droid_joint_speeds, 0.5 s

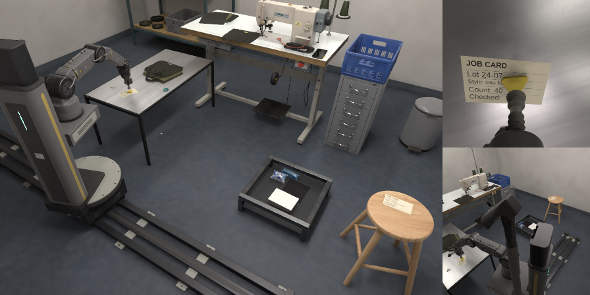R joints 6 76 6 55 -8 44 115, 696 -31 33, 9 0 -100, 91 -41 8, 40. Torso joints 268. Base. Camera -1200 -1113 1191, 75 16 -64, 20 -98 0

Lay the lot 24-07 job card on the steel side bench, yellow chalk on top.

[-0.04, -0.70, -0.13, 1.17, -0.02, -1.14, 0.12, 0.00, 0.000, 0.000, 0.000, 0.000]
